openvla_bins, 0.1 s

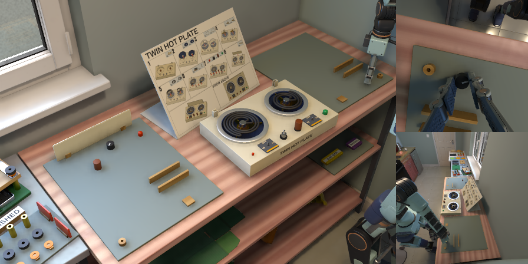R 655 -213 1798, 1 74 67, -41 61 -68, 25. Base. Camera 1085, -1 -75 -67

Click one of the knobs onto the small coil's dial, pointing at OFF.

128 126 127 128 128 128 1 128 128 128
